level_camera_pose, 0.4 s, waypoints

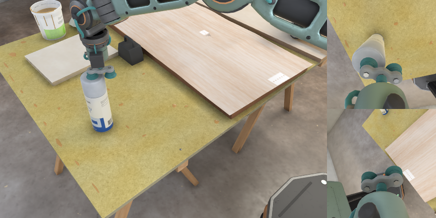R 416 269 802, -56 73 -40, -24 32 92, 40. L -174 476 616, -2 100 0, 99 2 14, 0. Camera 671, -1 70 72, 100 1 0
R604567450444573460476532592040 L457619404498600500599502514000

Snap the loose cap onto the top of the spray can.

R604567451 L457617404501600501599499514000
